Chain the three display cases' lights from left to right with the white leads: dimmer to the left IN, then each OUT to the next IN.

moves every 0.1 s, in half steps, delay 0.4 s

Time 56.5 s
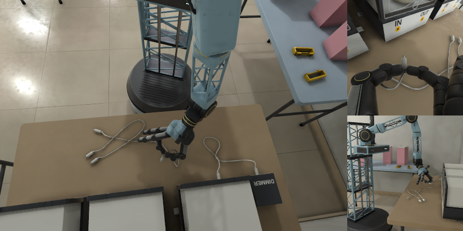C567 R507706287453566442416486552005t500484659i530619662m500512660r470626655e521546341

R559508474500462500500
R545516470500466500500
R529518465499470498500
R513518468499476498500
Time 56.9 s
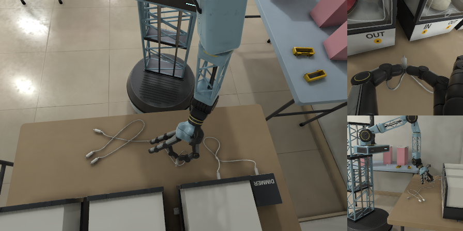C567 R521706283470567432405486528005t500484659i530619662m500512660r470626655e524546341

R503514476499484498500
R500508487
R500504496500496500500
R499500498500498500500
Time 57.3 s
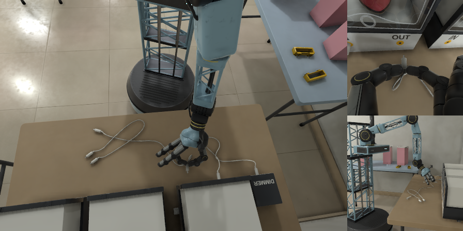C567 R530709277486567427401486505005t500484659i530619662m500512660r470626655e523549340

R498500501
R497500499
R500498491499498498500
R500496482499496498500
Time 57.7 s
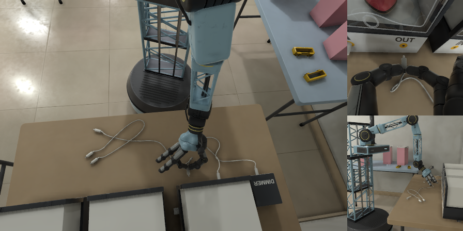C567 R531711274491567426401486500005t500484659i530619662m500512660r470626655e520551338

R499496476499496498500
R499496476499496498500
R501498481
R502500487
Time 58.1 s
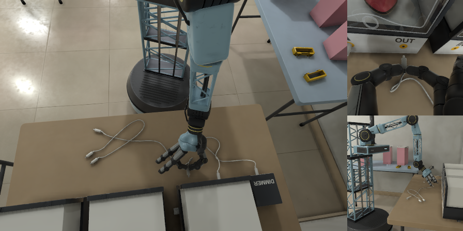C567 R531711273492566426401487499005t500484659i530619662m500512660r470626655e518551338

R502500490
R502498490
R500498491
R499498494e504502500
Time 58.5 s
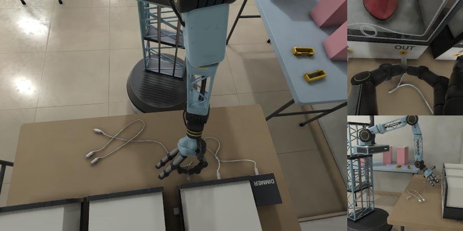C567 R531710269494566425401487497005t500484659i530619662m500512660r470626655e517551338

R499500494490498498500e503512496
R499502494479496499500
R500504496475496500500
R500502496477498499500
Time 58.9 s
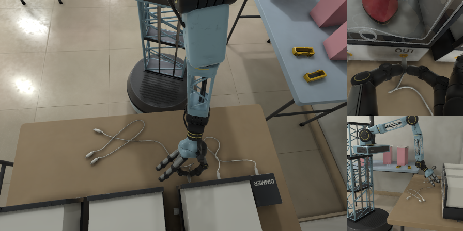C567 R531710267494566425401487497005t500484659i530619662m500512660r470626655e517551338

R500500491486498498500
R499500489
R500498487
R501498484
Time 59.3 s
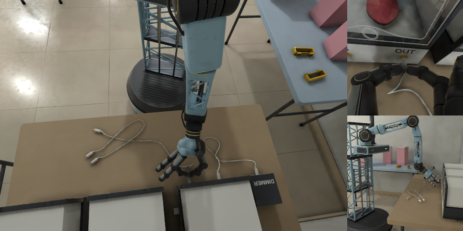C567 R531710267496555417401488496005t500484659i530619662m500512660r470626655e517558336

R501498484
R500498482
R501498479
R500498482
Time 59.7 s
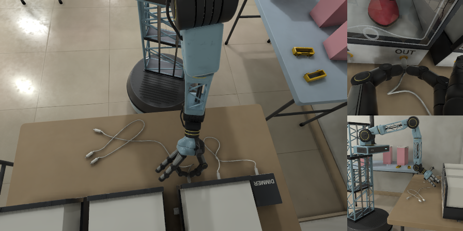C567 R531710266497554416401488496005t500484659i530619662m500512660r470626655e517559335

R499498485
hold
hold
R499498494
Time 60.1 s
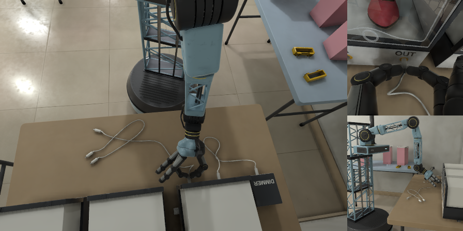C567 R531710265497553416401488496005t500484659i530619662m500512659r470626655e517559335

R499498503
R497498504
hold
R498500501
hold
Rt500511493i500503497m500486492
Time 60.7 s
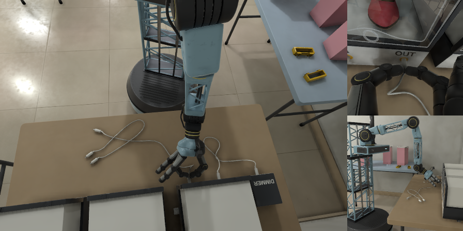C567 R531710265497553415401488496002t500484659i530619662m500509658r470626655e517559335

Rt500504498i500501499m500495498
Rt500499500i500501500m500500501
Rm500501500
Rt500499500
Rt500498500i500500501m500502500
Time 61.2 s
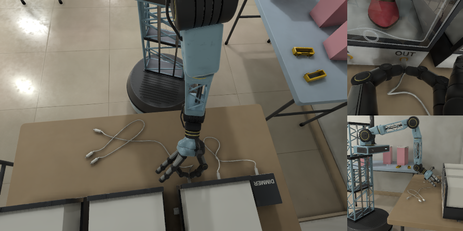C567 R531710265497553415401488496002t500484659i530619662m500509659r470626655e517559335

Rt500496500i500501500m500504500
Rt500494499i500502499m500508500
Rt500494499i500504497m500510501r500499501
Ri500504496
